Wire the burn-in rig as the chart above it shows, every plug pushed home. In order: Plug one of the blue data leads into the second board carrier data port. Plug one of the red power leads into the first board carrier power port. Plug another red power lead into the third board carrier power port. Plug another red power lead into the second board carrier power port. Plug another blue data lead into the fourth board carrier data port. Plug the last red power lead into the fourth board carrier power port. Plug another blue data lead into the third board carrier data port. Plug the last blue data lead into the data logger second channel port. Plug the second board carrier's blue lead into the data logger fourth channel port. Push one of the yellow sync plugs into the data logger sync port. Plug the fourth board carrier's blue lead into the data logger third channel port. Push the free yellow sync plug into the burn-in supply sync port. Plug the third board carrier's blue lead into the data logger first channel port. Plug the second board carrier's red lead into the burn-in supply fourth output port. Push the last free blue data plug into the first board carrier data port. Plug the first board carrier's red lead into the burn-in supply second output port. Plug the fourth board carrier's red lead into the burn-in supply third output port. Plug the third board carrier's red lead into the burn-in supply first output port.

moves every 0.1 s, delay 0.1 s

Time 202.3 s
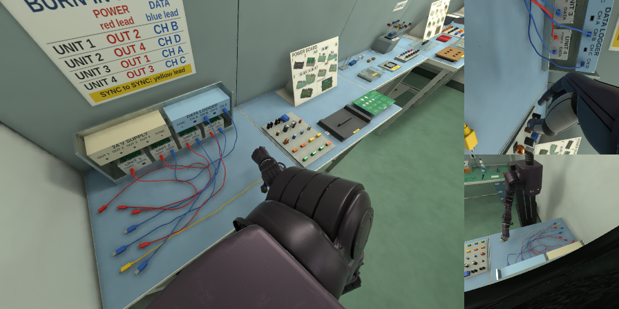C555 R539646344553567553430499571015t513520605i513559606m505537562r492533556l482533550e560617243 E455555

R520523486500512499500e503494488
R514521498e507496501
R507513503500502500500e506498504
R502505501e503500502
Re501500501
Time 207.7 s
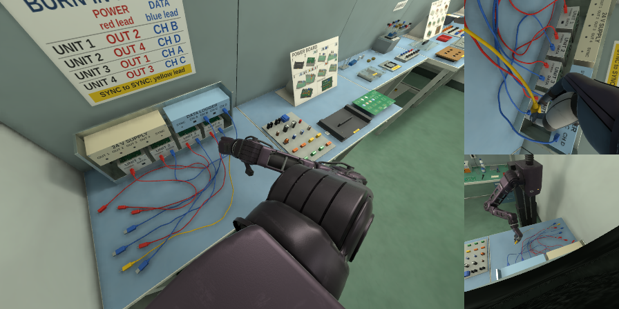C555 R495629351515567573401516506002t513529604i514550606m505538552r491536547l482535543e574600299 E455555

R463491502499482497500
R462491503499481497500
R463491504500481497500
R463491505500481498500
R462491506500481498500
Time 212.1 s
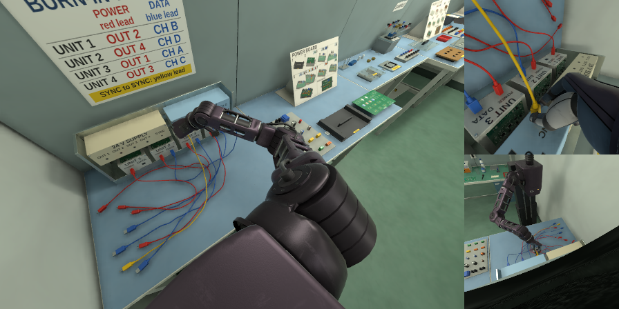C555 R451624367473565572419526447002t514529605i514549606m505538552r491536547l482535543e541595326 E455555

R497500507t503529486i505471483
R497500507
R496499508
R495500510
R495500511
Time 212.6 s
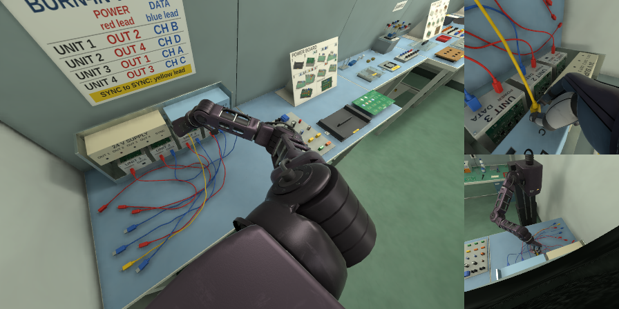C555 R450624369473565571419526447001t515530605i514549605m505538553r491536547l482535543e539595327 E455555

R495501513
hold
R498501510
R499501507
R500501503
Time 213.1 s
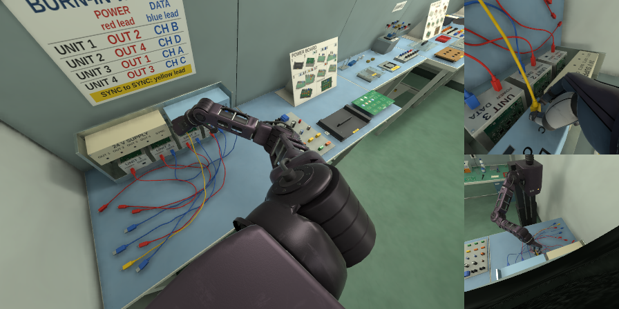C555 R449624371473565571419525446001t516530604i514549605m505538553r491536547l482535543e538595328 E455555

R500501500
R501501497
R500500497
hold
hold
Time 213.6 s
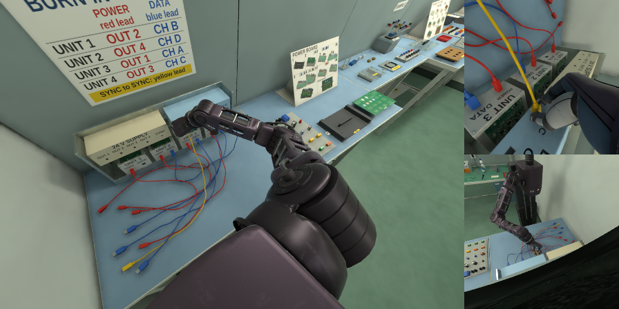C555 R450624369473564572419526447001t514530604i514549605m505538553r491536547l482535543e540595326 E455555

R500500498t503529486i505471485m500500499
Rt503523490i504478490
R500499498t501508498i501492498m500500499
R500499498t500499500i500501500m500500501
Rt500497500i500503500m500500501
R500499498t500495499i500505499
Rt500490499i500509499m500500502r500500503l501498502
Rt500492500i500507500m500498504r500499503l500499502
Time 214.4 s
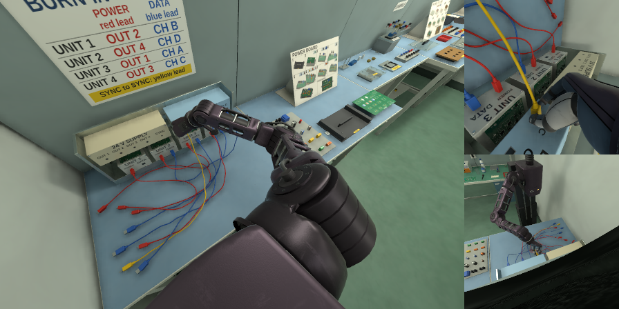C555 R450624368473564572419526447006t513527605i513552605m506538553r491536547l482535543e540595326 E455555

Rt499495500i499504500m500500505r500498506l500498505
R500499498t499499500m500500505r500500504l500499503
R503496492m500500505r500500503l500500501
R506493486m500499503r500500502l501500501
R511490479498504500500m500499503r500500502l501500501e514502495
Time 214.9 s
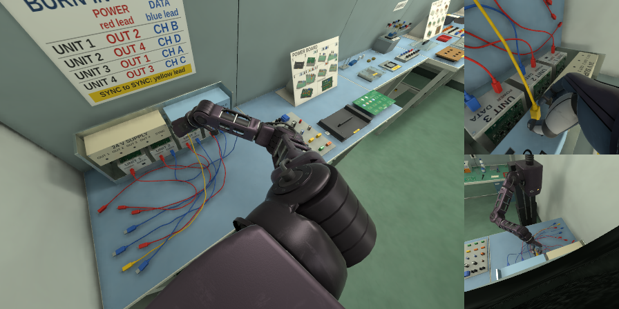C555 R451623367473564572419526447016t513520604i512559605m506537560r491535553l482533547e541595326 E455555

R515489474495508501500e516504493
R514493476492512503500r500500501l500500501
R511498482490514503500l500500501
R509501487489515503500r500499501l500500502
R509502489490515503500
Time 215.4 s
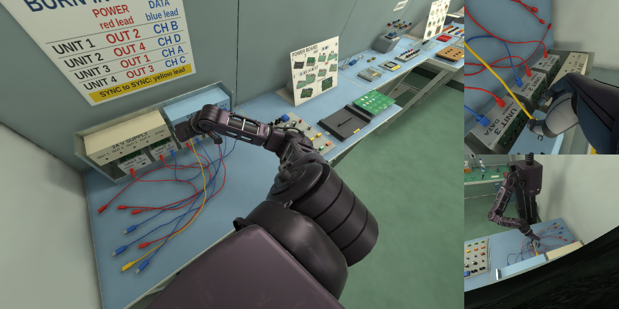C555 R458619356484573567410516461015t513519604i512559605m506536562r491534555l482533549e547597322 E455555

R509502490490515503500
R508502490489515504500
R508502490489516504500
R509502491490516503500
R508502491490515503500e506500497
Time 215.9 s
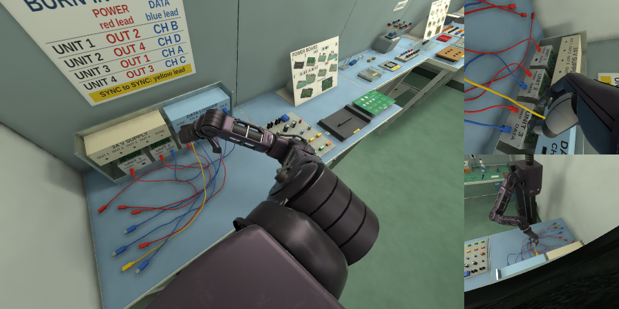C555 R464621350496584554401504486015t513519604i512559605m506536562r491534555l482533550e549601317 E455555

R508502490490515503500e510492502
R509502491489515503500e511491503
R509502491489515503500e510492502
R509503491490515503500e511490504
R509503491490516504500e512488504
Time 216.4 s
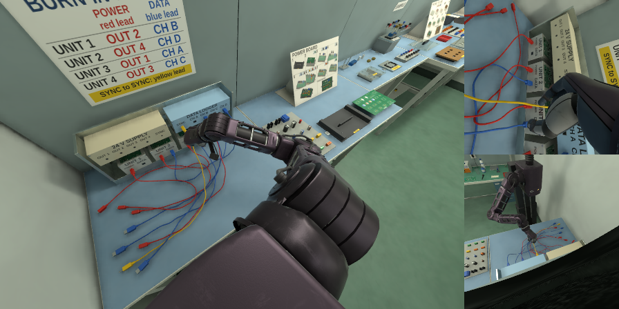C555 R469623345504593537401498514015t513519604i512559605m506536562r491534555l482533550e554598319 E455555

R509502491489516504500e512490502
R509502491489515504500e511490502
R510503491490515504500e512490501
R510503491490515504500e512489501
R510504491490515504500e511492499
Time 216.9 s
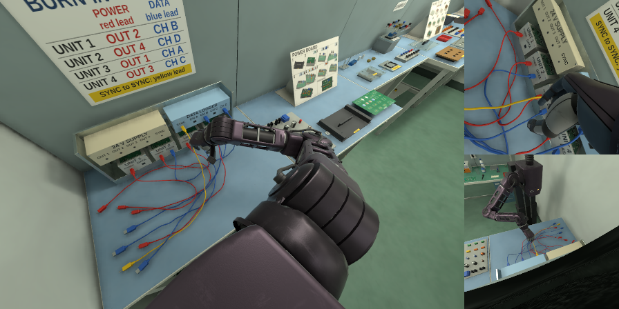C555 R474625340504598517409496542015t513519604i512559605m506536562r491534555l482533550e560592319 E455555

R510504492490515504500
R511504492490516504500
R511504492490516505500e513495494
R511505492491516505500e515489497
R512506492491515505500
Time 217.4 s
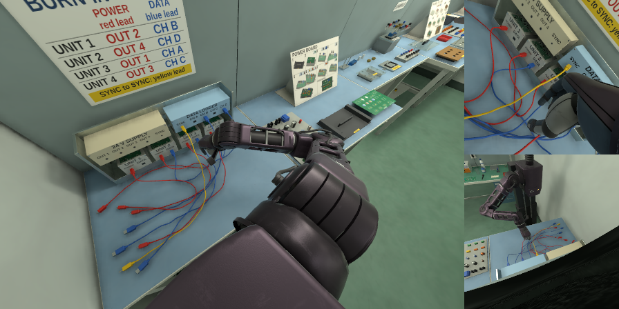C555 R479627336498600500424499565015t513519604i512559605m506536562r491534555l482533550e565591317 E455555

R512507492491515506500
R513507493492516506500
R513507494493516506500
R514509494493516507500
R515511495495516508500
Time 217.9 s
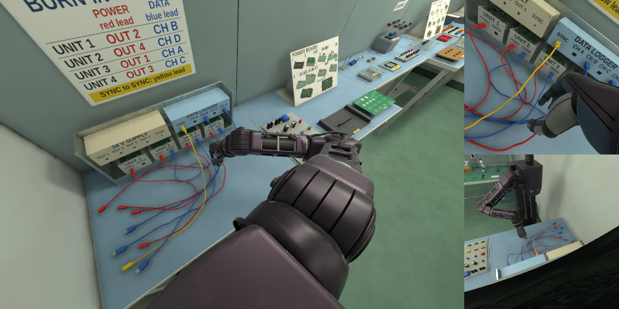C555 R487631332484598486448504585015t513519604i512559605m506536562r491534555l482533550e575589310 E455555

R516512496496516509500e518511469
R516513496497516509500e517515462
R517514496498516509500
R517514496500516509500
R517514495500516509500
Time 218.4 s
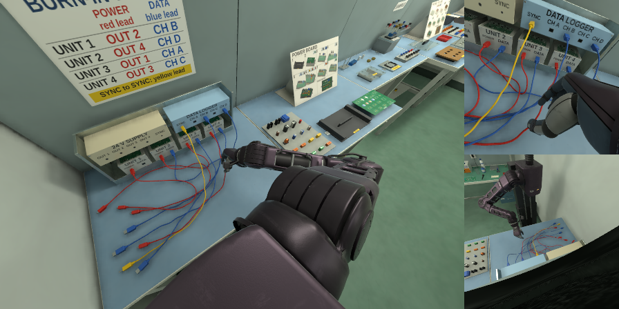C555 R495638330463592487474503597015t513520604i512559605m506536562r491534555l482533550e583596291 E455555

R518514494500517510500
R518513494501517510500
R518513494501516509500
R518514493501515509500
R515513494501514508500
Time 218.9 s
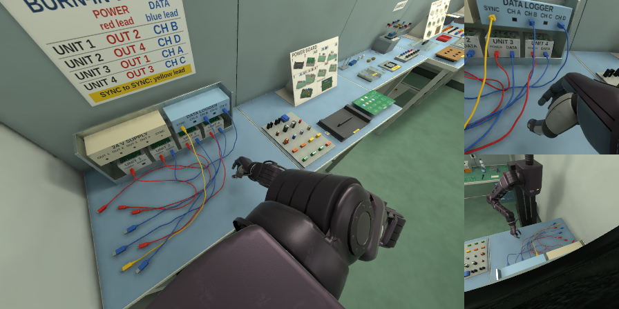C555 R504644328447585500501500600015t513520604i512559605m506536562r491534555l482533550e584601269 E455555

R512510495501512507500
R506506497501507504500
hold
hold
hold
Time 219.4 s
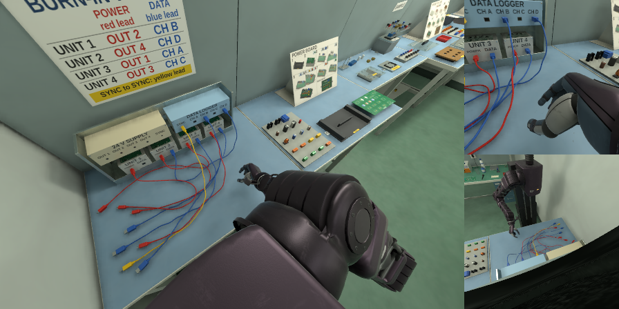C555 R510648327439579511518500598015t513520604i512559605m506536562r491534555l482533550e581604253 E455555

R499500500
hold
B500501505
B499501513
B498502523
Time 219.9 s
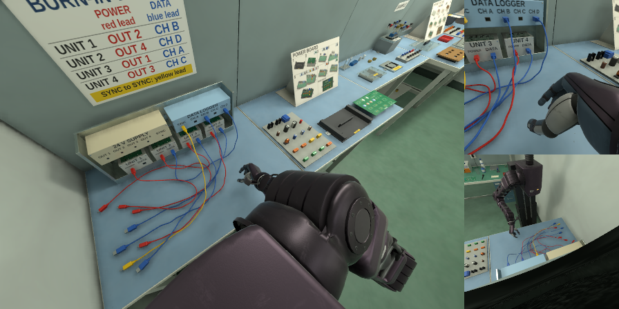C555 R510648327439579511518500598015t513520604i512559605m506536562r491534555l482533550e581604253 E455555

B497503532
B496504541
B495505549
B494505556
B494506563
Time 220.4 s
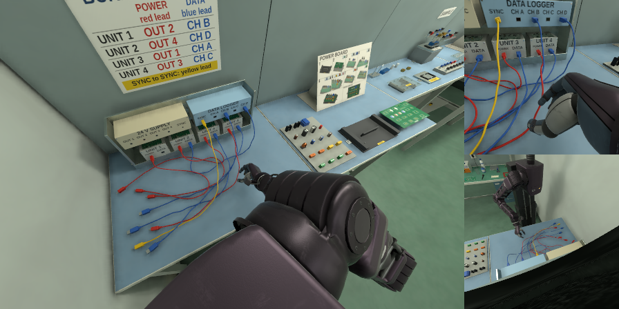C555 R510648327439579511518500598015t513520604i512559605m506536562r491534555l482533550e581604253 E455555

B494506568
B493507574
B493507577
B492507579
B492507581
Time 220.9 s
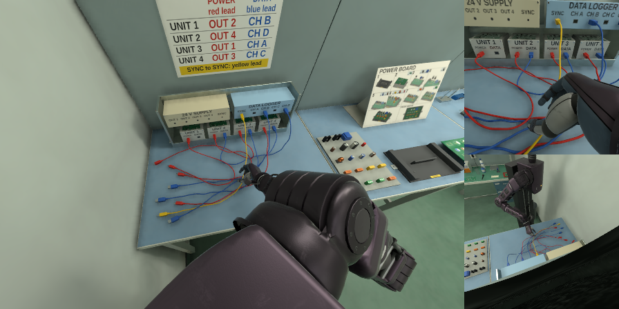C555 R510648327439579511518500598015t513520604i512559605m506536562r491534555l482533550e582604252 E455555

B492508582
B493507580
B493507579
B493507576
B493507573
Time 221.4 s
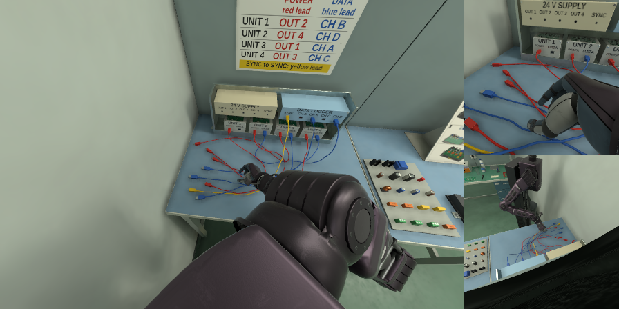C555 R510648327439579511518500598015t513520604i512559605m506536562r491534555l482533550e582604252 E455555

B493506568
B494506562
B495505555
B496504547
B496504539
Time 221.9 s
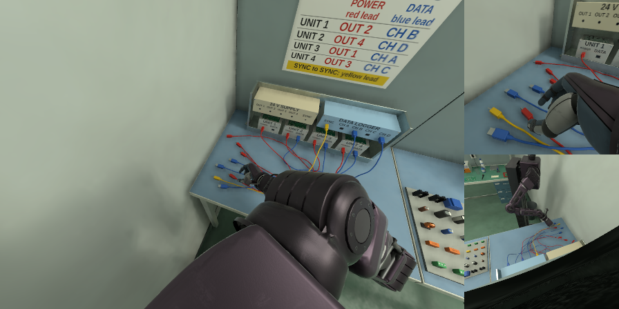C555 R510648327439579511518500598015t513520604i512559605m506536562r491534555l482533550e581604253 E455555

B497503530
B498502520
B499501511
hold
hold
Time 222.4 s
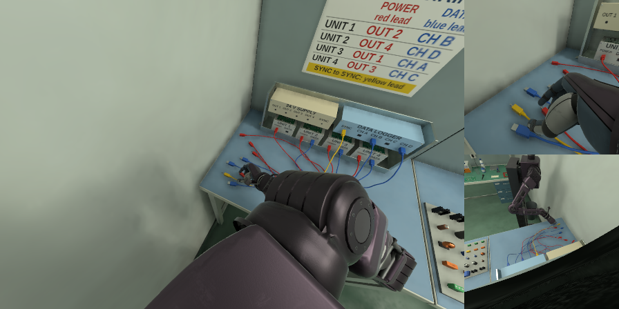C555 R510648327439579511518500598015t513520604i512559605m506536562r491534555l482533550e581604253 E455555

hold
hold
R504501497
R509502494
R514506491
R516511490
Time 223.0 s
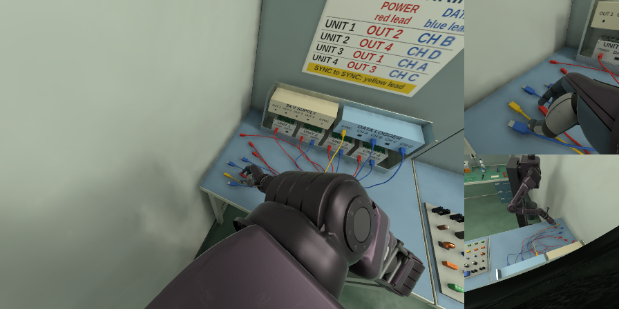C555 R513649324439579511518500598015t513520604i512559605m506536562r491534555l482533550e583601250 E455555

R506515494
R495516499
R492511501
hold
hold
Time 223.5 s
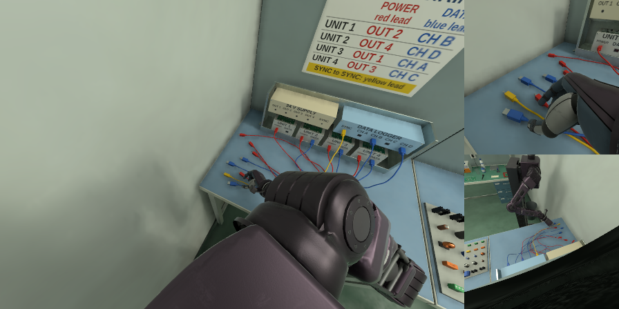C555 R514655323439579511518500598015t513520604i512559605m506536562r491534555l482533550e581603248 E455555

hold
hold
hold
R498501501
hold
R498500501
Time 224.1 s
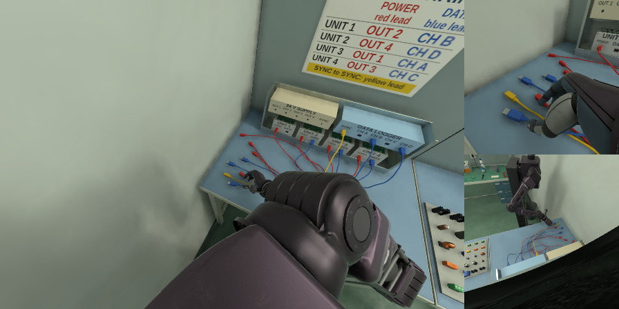C555 R514655323439579511518500598015t513520604i512559605m506536562r491534555l482533550e581603248 E455555

hold
hold
R493502500
R487505501
R485507501
R485506502
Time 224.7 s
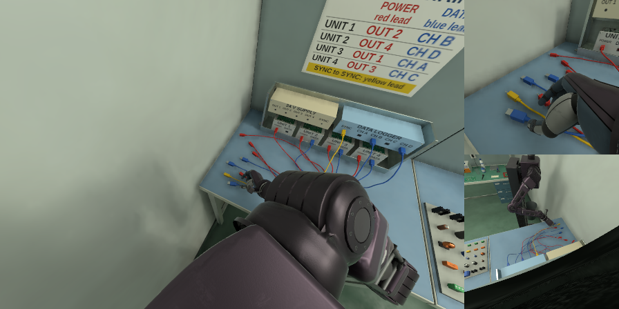C555 R511656324439579511518500598015t513520604i512559605m506536562r491534555l482533550e579605248 E455555

R485507501
R487508501
R490510501
R492512500
R494510500
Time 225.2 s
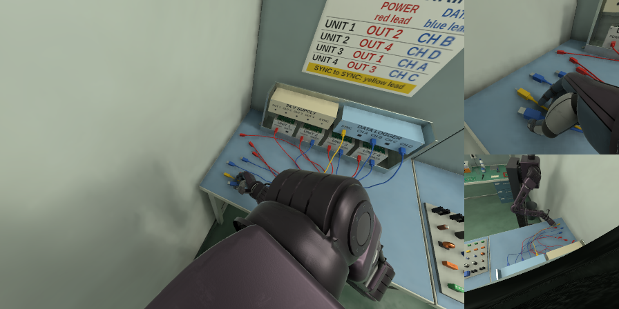C555 R505661324439579511518500598015t513520604i512559605m506536562r491534555l482533550e572611249 E455555

R497508500
R498504501
hold
R499501500t500506499i501494499m500500499l500500499
Rt501514497i502486497m500500498r500500498l500500498
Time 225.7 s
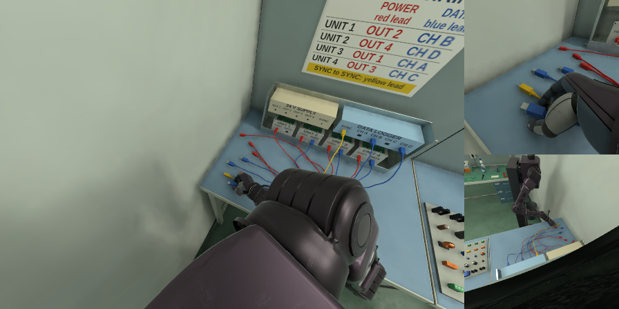C555 R504664325439579511518500598014t513520604i513558605m506536562r491534555l482533550e570612249 E455555

Rt501521494i503480494m500500497l501500498
Ri502485495m500500497r500500497l501501498
R499499500t500507499i501494499m500500497l501501498
R499495500t500501500i500499500m500500497r500500498
R501490500r500500498l500500498
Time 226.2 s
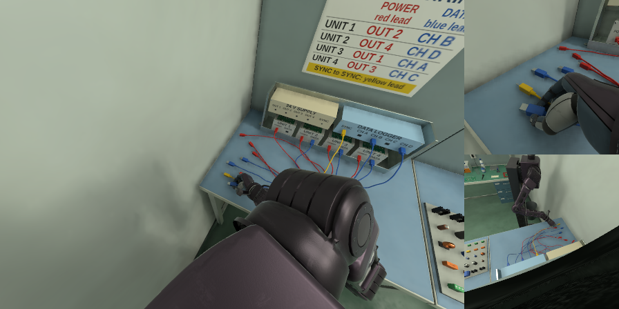C555 R504663324439579511518500598004t513527603i514552604m506536558r491534552l482534547e571612249 E455555

R505482500500501499500m500500497r500500498l500500498e513491503
R512476500500503499500t500504499i500495499r500500498e516487500
R527477502500509500500m500501498r500501498l500501498e513486488
R541480505500515500500
R547484506500519500500t501505499
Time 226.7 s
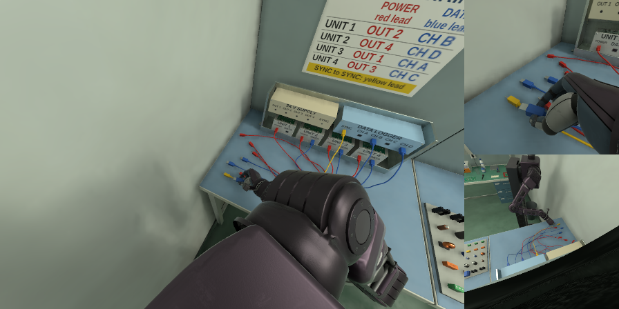C555 R513653325441579516527500596005t513526603i513551605m506537555r492534550l482534545e576607247 E455555

R548487506500520499500t501507499i501494498r500501499
R548489506500519499500t501508498i501492498m500501499l500500499
R548489506500519499500t501509498i502491497r500501498
R548489505500520499500t501511497i502490497e499492486
R547488504500520500500t501512496i502488496m500500499r500501499
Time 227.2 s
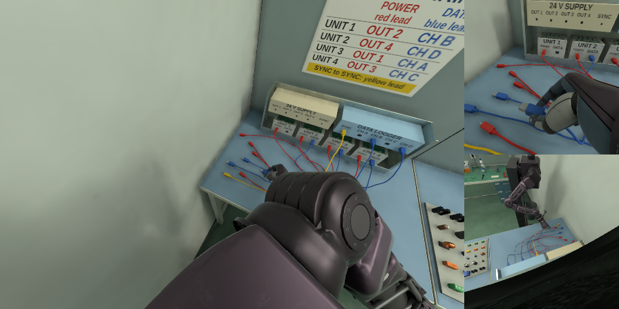C555 R540646329451580535559500581005t514527604i513551605m506538554r492535548l482535543e577601235 E455555

R548488503500520500500
R547488502500519499500t501513496i502487495
R547488501500519499500
R548487500500520499500
R548487499500520499500e503496499
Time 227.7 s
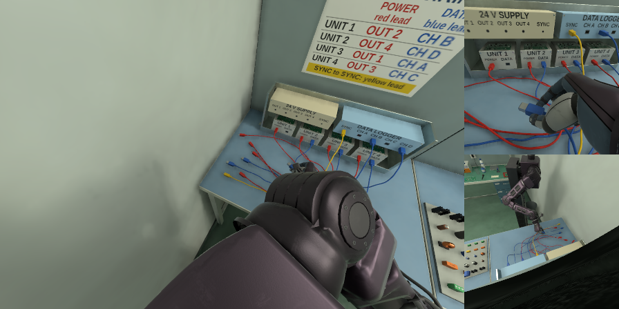C555 R567640331466580550583500555004t514527604i514551605m506538553r492536547l482535543e577598230 E455555

R547487499499520499500
R548487499499520499500
R548487499500520499500
R547487499500519499500e507498509
R547486500500519499500e510497512
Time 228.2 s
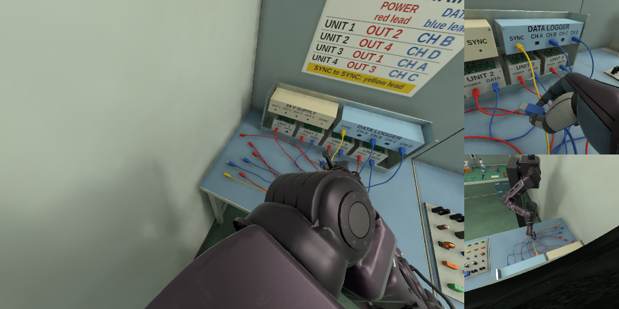C555 R594633330487580558598500521004t514527604i514551605m506538553r492536547l482535543e579597231 E455555

R547486500500520500500e510498515
R548486500500520500500e510498518
R548486500499520499500e506505521
R547487500499519499500e502510524
R547487500500519499500e506505526
